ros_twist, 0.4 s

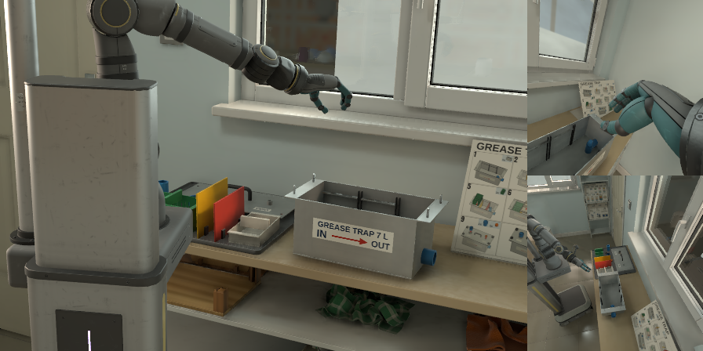R 292 -391 395, 55 -31 -78, -1 -93 37, 28, tips 12 19 105, 18 60 105, 3 59 105. Base. Camera -1311 -408 692, 96 10 -28, 11 -99 3

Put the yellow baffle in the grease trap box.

twist: {linear: {x: 0.126, y: 0.086, z: -0.029}, angular: {x: -0.06, y: 0.04, z: -0.08}}
gripper: {position: 0.028}
thumb: {thumb_x: 0.000, thumb_y: 0.000, thumb_z: 0.000}
index: {index_x: 0.000, index_y: 0.000, index_z: 0.000}
middle: {middle_x: 0.000, middle_y: 0.000, middle_z: 0.000}
cmd_vel: {linear: {x: 0.000, y: 0.000}, angular: {z: 0.000}}
